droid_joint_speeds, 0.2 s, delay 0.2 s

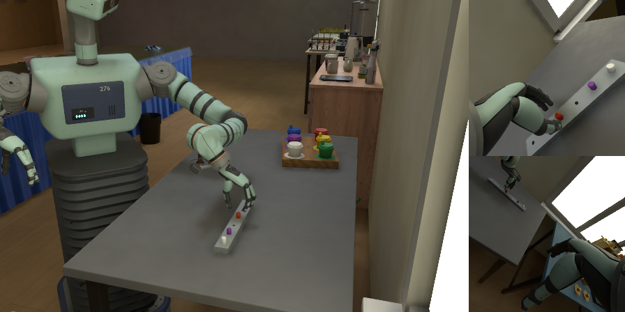R joints 56 72 -22 116 107 -91 43, 511 -238 214, 0 0 -100, 82 57 0, 81, tips 13 -10 103, 18 89 104, 3 90 105. L joints 58 46 -41 96 73 -129 136, 591 267 56, 0 0 -100, -66 -75 0, 29, tips 13 -19 105, 20 -60 106, 5 -60 105. Torso joints 187. Base. Camera 1475 -204 575, -83 43 -35, 46 89 0

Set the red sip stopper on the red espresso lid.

[0.00, 0.00, 0.00, 0.00, 0.00, 0.00, 0.00, 0.00, 0.000, 0.000, 0.000, 0.000, 0.000, 0.000, 0.000, 0.000, 0.000, 0.00, 0.01, 0.01, 0.01, 0.01, -0.01, 0.01, 0.65, 0.000, 0.000, 0.000, 0.000, 0.000, 0.000, 0.000, 0.000, 0.000, 0.000, 0.000, 0.000, 0.00]
